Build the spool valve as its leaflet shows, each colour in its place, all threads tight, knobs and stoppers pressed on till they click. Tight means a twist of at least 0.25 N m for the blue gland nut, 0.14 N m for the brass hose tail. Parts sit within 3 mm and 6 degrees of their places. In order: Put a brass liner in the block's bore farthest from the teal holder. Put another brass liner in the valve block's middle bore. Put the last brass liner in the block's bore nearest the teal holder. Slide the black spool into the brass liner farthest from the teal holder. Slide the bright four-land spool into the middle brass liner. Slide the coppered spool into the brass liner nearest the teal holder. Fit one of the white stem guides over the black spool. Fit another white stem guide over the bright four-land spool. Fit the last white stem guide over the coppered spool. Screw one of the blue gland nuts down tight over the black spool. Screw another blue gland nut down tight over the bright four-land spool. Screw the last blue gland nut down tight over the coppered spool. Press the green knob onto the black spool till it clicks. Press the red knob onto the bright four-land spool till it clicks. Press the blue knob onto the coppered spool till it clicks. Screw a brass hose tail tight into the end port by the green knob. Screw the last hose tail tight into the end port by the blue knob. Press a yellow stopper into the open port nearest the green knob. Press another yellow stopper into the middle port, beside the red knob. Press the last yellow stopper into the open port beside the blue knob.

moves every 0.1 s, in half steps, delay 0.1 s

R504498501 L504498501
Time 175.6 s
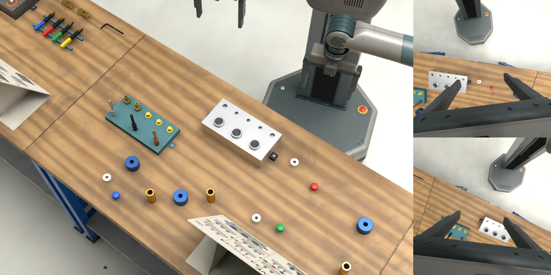C560 R497843551500600500593500464128e463767629 L575855489500600500593500464128e658801473

R501498502
R495500505500502500500
R481502507498506501500
R465504514498510501500
R449508520495512503500
R433514526495516503500
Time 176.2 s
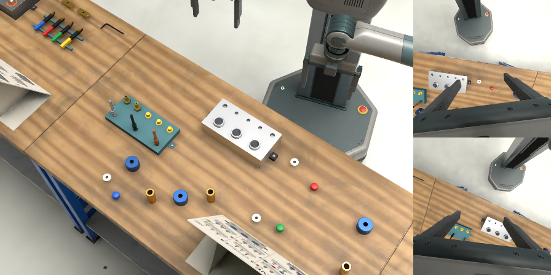C560 R493844552500600499592500461128e462769631 L575855488500600500593500465128e658801473

R423524531495520503500
R417532534497522503500
R414542537497522503500
R415552539499524502500
R419562538499524502500
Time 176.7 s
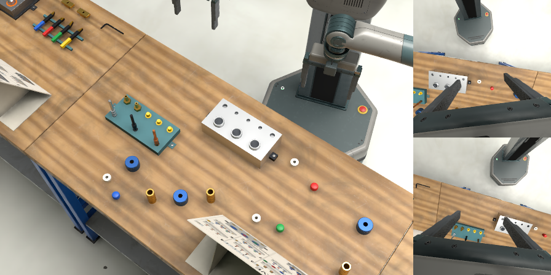C560 R475850559498600496586499448128e455784643 L575855489500600500593500465128e658801473

R426572538500524500500
R435578532500522500500
R445582527502520499500
R456584519504516499500
R468582512504514499500
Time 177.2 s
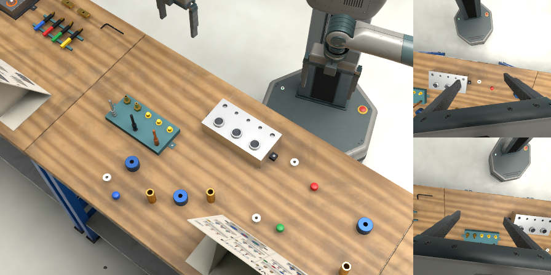C560 R460866566499600496576498435128e448812651 L575855489500600500593500465128e658801473

R480578507504512501500
R487570503504510501500e493584488
R492560500504508501500e496564484
R496548499e498550483
R501536498502504501500e499544489
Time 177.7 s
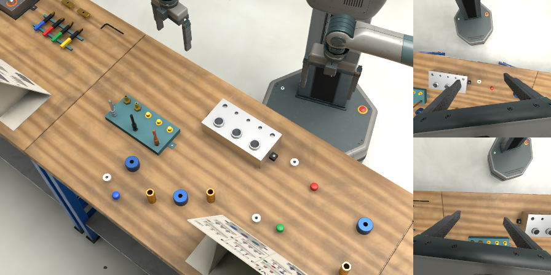C560 R456882566500600499571499429128e446833649 L575855488500600500593500465128e658801473

R502522501502502501500
hold
hold
R503500503
hold
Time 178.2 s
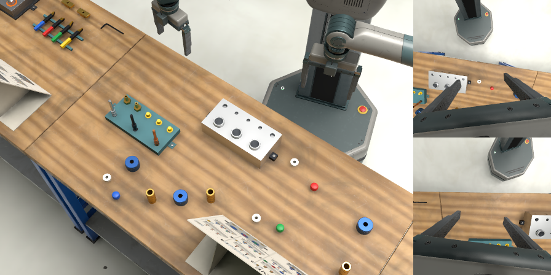C560 R456886565500600500570500428128e446839647 L575855488500600500593500465128e658801473

hold
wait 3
R505496505
R504496507
hold
hold
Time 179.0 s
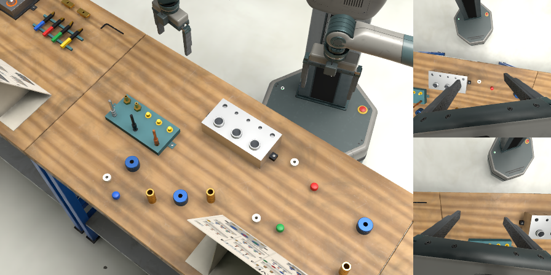C560 R456886566500600500570500428128e446838647 L575855488500600500593500465128e658801473

hold
hold
B503500497
B511498490
B522496480
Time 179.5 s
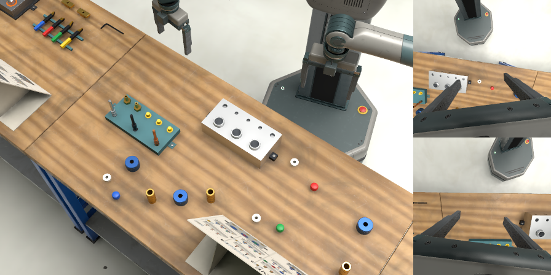C560 R456886566500600500569500428128e446838648 L574855488500600500593500464128e657801473

L497502497 B533494471
B542492464
B548491458
B551490455
B552490454
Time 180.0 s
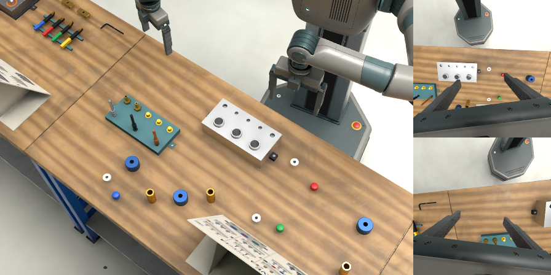C560 R439886568500600500559500420128e440838651 L546856476500600500588500452128e630801453

B550490455
R505496505 B546491458
B540492464
B531494472
B521496481
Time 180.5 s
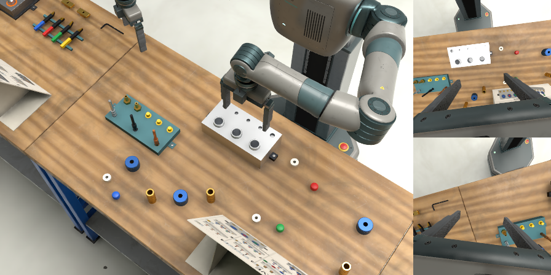C560 R419886574500600500546500411128e434838656 L511855467500600500580500439128e590801430

B510499491
hold
hold
hold
hold
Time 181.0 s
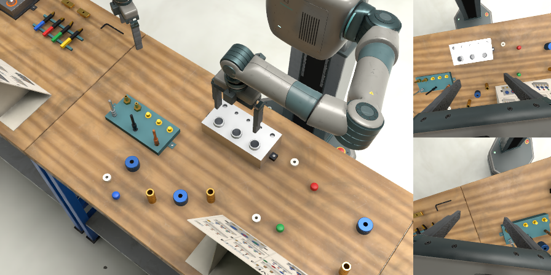C560 R418885576500600500544500410128e432837657 L508855466500600500578500437128e581801426

hold
hold
hold
hold
L518500486
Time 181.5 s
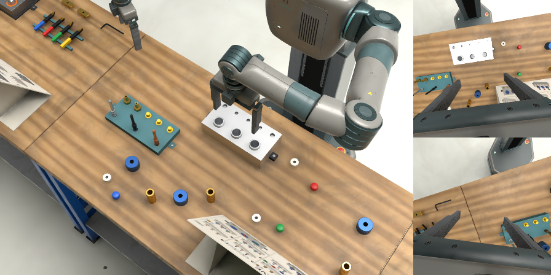C560 R417886576500600500544500410128e432838657 L507855466500600500578500437128e581801426

L529504468500496500500
L551516439500490500500
L572528418500480500489
L588540401500470500500
L595548393500462500475e619536472
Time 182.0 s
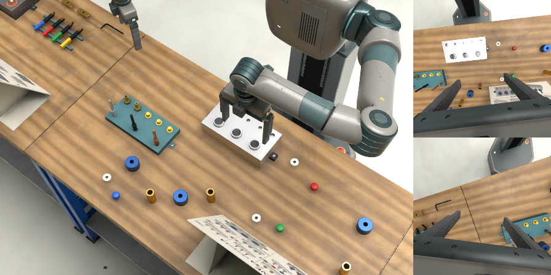C560 R417886576500600500544500410128e432838657 L515858455500600500582500443128e590804422

L598552390500458500500
L596554389500456500460
L598556390500454500500
L598558390498454499486
L598556388498454499500
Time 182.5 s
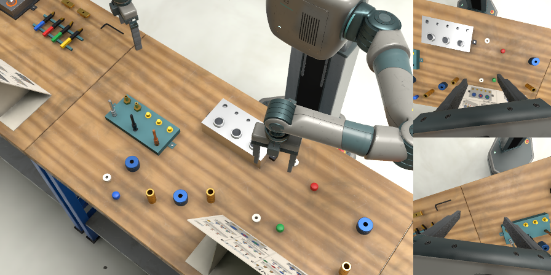C560 R417886576500600500544500410128e432838657 L535870432500600501596501472075e616813417

L598558390498456499485e597534507
L598558390498456499500
L597560391500456500489
L595562391500454500500
L593566390498454499500
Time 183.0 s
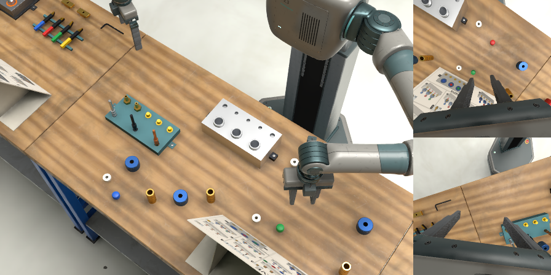C560 R417886576500600500544500410128e432838657 L554883408499600501600500504048e637821418

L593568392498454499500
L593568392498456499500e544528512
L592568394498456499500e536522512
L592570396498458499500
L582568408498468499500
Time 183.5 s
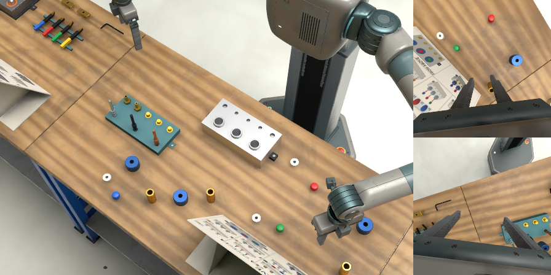C560 R417886576500600500544500410128e432838657 L574897384500600501593500537048e650828421

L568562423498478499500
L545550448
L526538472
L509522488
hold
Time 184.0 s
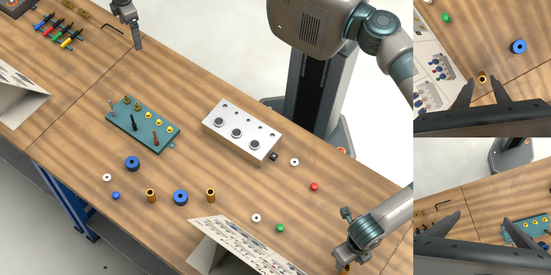C560 R417886575500600500544500410128e432838657 L585909371500600501587500548048e652833422

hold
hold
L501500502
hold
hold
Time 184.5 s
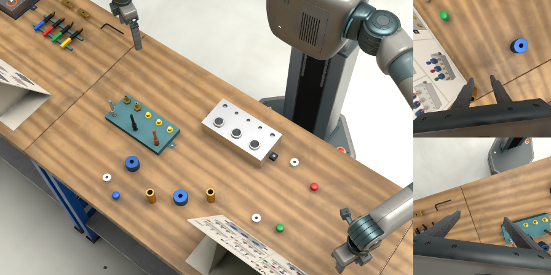C560 R417886576500600500544500410128e432838657 L585910371500600500588500548048e652833422

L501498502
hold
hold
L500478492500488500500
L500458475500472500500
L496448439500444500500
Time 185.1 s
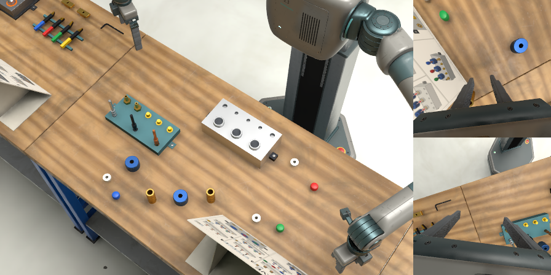C560 R417886576500600500544500410128e432838657 L585910371500600500587500550048e652833422

L494456407500422500500
L492486390500410500500
L493516395498412499500
L497538425498436499500
L499542456496462499500
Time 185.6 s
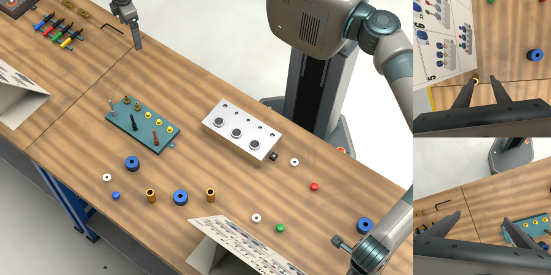C560 R417886576500600500544500410128e432838657 L583904353499600501551499586048e638832418

L503530482
L503516495
L502506499498498499500
L502502501
hold
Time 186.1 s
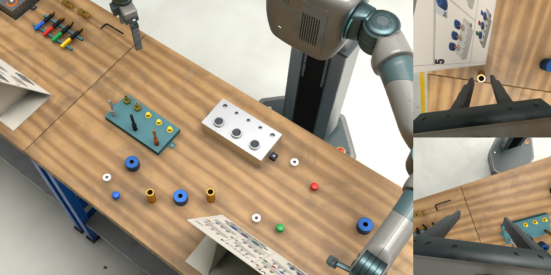C560 R417886576500600500544500410128e432838657 L583910347500600500535500594048e632835417

hold
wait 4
L502496501
hold
hold
L501498502
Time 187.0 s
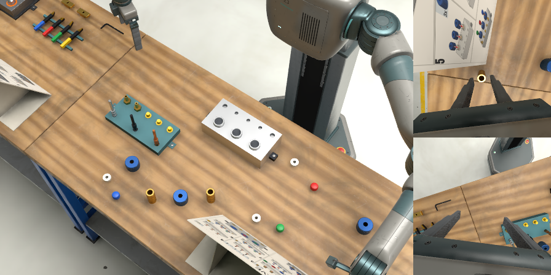C560 R417886576500600500544500410128e432838657 L583910347500600500535500594048e631835417

hold
hold
L502508501
L500518500
L500526500
L499526502
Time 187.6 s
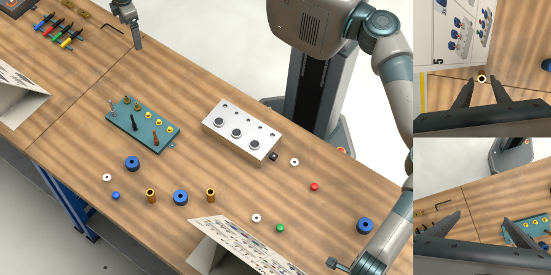C560 R417886576500600500544500410128e432838657 L583912347500600500535500594048e631835417

L499518502
L501510502499500502460
L502504501499500502460
L502502501500500500460
L501500502500500500490
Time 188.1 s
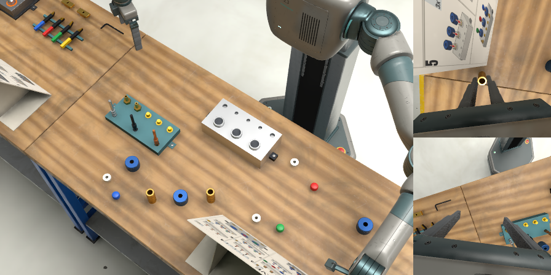C560 R417886576500600500544500410128e432838657 L583915347499600500535500594027e631837417

L501500502500500500490
L501500502500500500490
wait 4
L502478507
L500456516500504500500e517474505
L495434548498512499500
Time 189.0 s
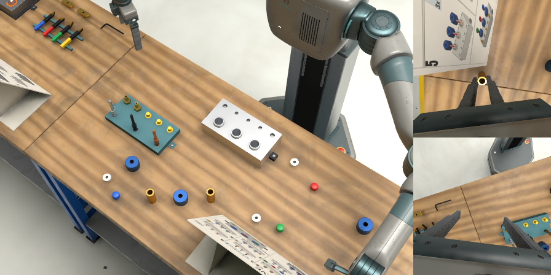C560 R417886576500600500544500410128e432838657 L583915347500600500535500594027e631837417

L487424586500524500500
L478432622500538500500
L468446643502550501500
L456460650502558501500
L443468650502562501500
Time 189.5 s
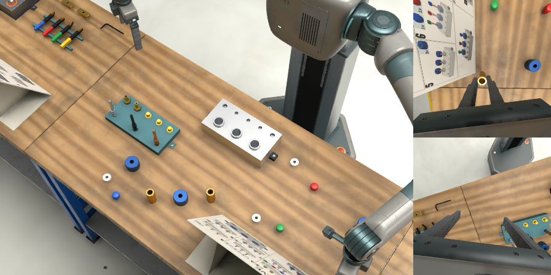C560 R417886576500600500544500410128e432838657 L579902364500600498553501585027e645830420

L432472647502562501500e502490501
L424476645502562501500e485484496
L418478644504562501500
L417480641502564499500
L415480641502564499500
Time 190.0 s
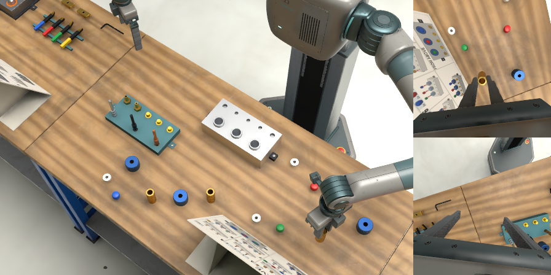C560 R417886576500600500544500410128e432838657 L566897395500600498584501554027e647828421

L415482641502562501500
L417482641502562501500
L419484642502562501500e405490483
L420484644502564501500e396488485
L420486644502562501500e387484488
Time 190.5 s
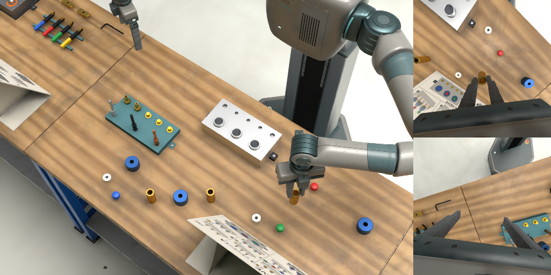C560 R417886576500600500544500410128e432838657 L548893425500600499599500511027e633826417

L422488645502562501500
L424490643502562501500
L426490644502558501500
L431494641502554501500
L442498625502540501500
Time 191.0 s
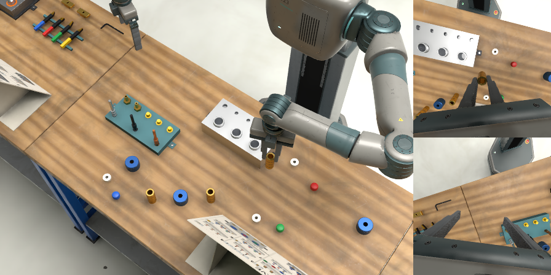C560 R417886576500600500544500410128e432838657 L531891455500600499594500466027e607823416

L454504604500526500500e391496521
L471512569
L486518538
L496516515
hold
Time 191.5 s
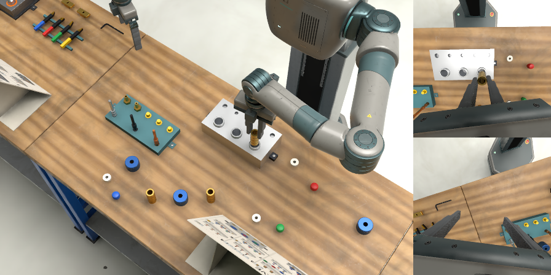C560 R417886576500600500544500410128e432838657 L522893475500600499586499449027e586823420

L502502501
hold
L502498501
hold
hold
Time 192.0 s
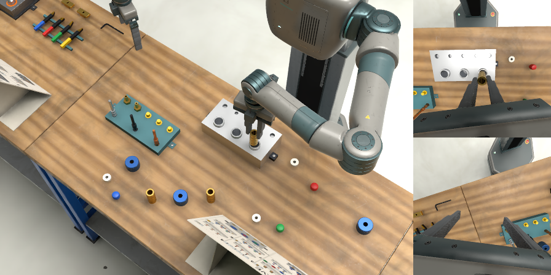C560 R417886576500600500544500410128e432838657 L522895476500600500586500449027e586824420

hold
hold
L504498499
hold
L504498499
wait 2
L504498501
L508502500
L510506501
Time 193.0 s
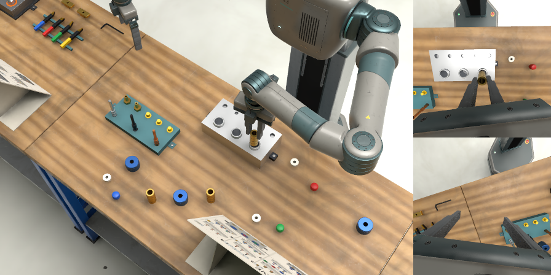C560 R417886576500600500544500410128e432838657 L522895475500600500586500449027e586825420

L510508501
L506506502
L504506501
L502506501
L502508501
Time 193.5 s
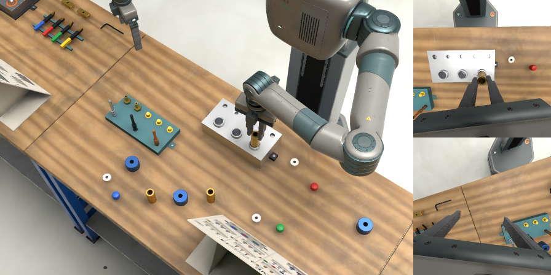C560 R417886576500600500544500410128e432838657 L523897475500600500586500449027e587826420

L502506501
hold
hold
L504498501
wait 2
L504512501
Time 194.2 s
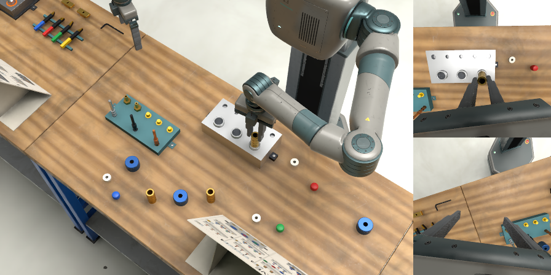C560 R417886576500600500544500410128e432838657 L523898475500600500586500449027e586827420

L504526501
L504544501
L502552499
L502548501
L502538501
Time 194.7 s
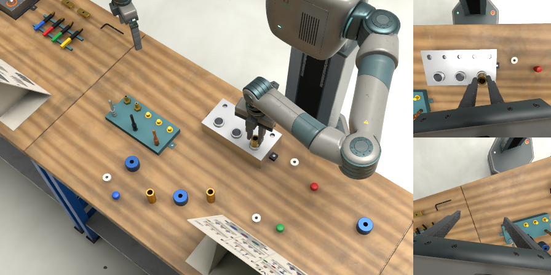C560 R417886576500600500544500410128e432838657 L523905475500600500586500449027e586831420

L504520501
L504508501
hold
hold
L504498501500500500515
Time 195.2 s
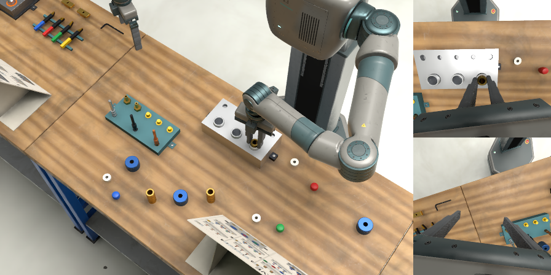C560 R417886576500600500544500410128e432838657 L523910475500600499586500449027e586835420

L502494501500500500512
L502478499
L499460496
L485446479500494500500
L465442460502486501503e500460500
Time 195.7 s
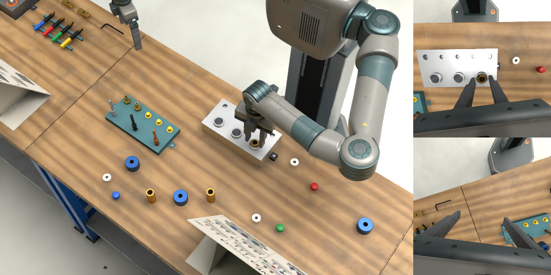C560 R417886576500600500544500410128e432838657 L522906475500600499586500449039e586833420

L440448430502476501500e493462502
L421458408500468500503
L407474392500462500500
L402490387499458502500
L401510382499456502500
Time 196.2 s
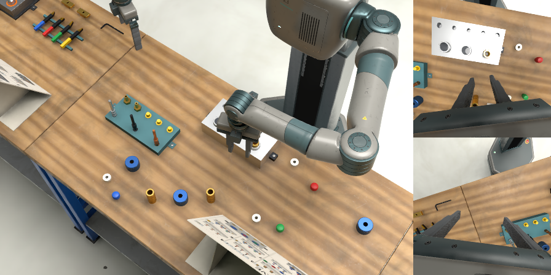C560 R417886576500600500544500410128e432838657 L507897458501600501595500467046e584827420

L404526385499458502500
L412544394498462501500
L423554409498468501505
L447556436498478501500
L471550463
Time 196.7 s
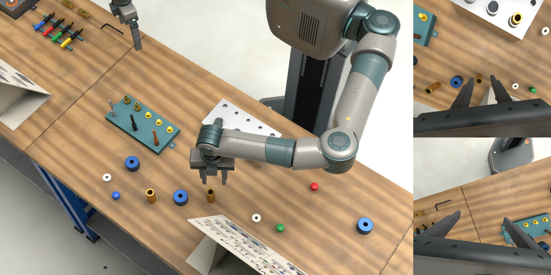C560 R417886576500600500544500410128e432838657 L487904436501600502600499495050e573831424

L490534485497494503497
hold
hold
hold
L502500501
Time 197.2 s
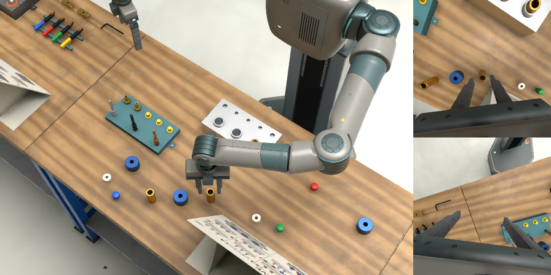C560 R417886576500600500544500410128e432838657 L485910433500600501600500499048e570835426

hold
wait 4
L506508502
L507516504
L507524504
L505524503
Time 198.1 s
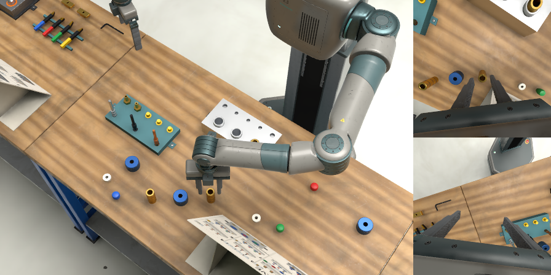C560 R417886576500600500544500410128e432838657 L485911433499600500600501499048e570836426

L504518501
L502510501498500499460
L502504501498500499460
L502502501500500500460
L504500501500500500490
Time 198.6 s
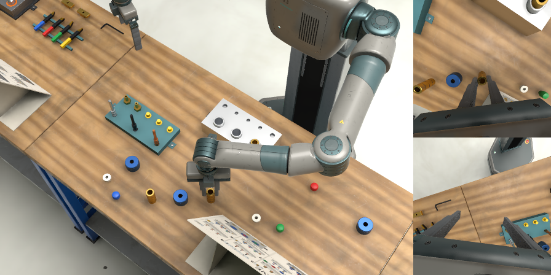C560 R417886576500600500544500410128e432838657 L485915434500600500600500499027e570838426

L504500501500500500490
L504500501500500500490
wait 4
L505484505500502500500
L510466515500504500500
L518442540500514500500
L531428568500526500500
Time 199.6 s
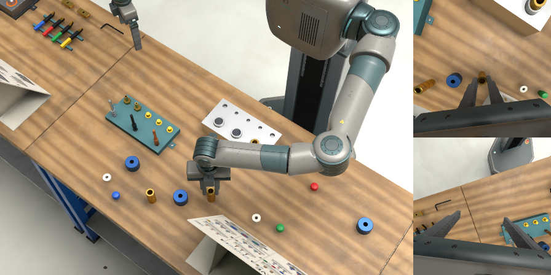C560 R417886576500600500544500410128e432838657 L486913434500600500600500498027e570837426

L542418598500538500500e514450493
L550414615500546500500e509446496
L555414627501552498500e504450499
L558420631502554499500e497454503
L559430636502554499500e490458508
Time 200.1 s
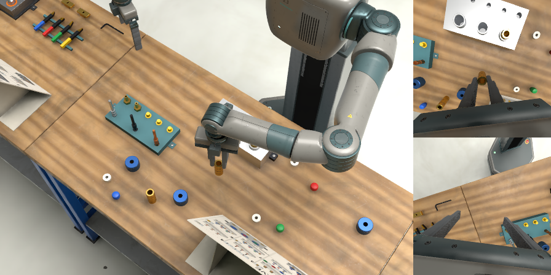C560 R417886576500600500544500410128e432838657 L494897454499600499596500472027e574827424

L560448638502554499500
L558478631501548498500
L552506615501540498500
L537530580502526499500
L523538547502514499500
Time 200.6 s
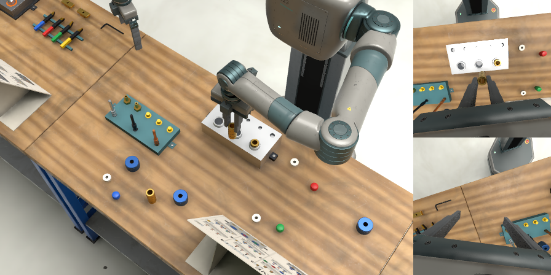C560 R417886576500600500544500410128e432838657 L505889481500600499580500439027e570821426

L511528520
L507514506
L503504503
hold
hold
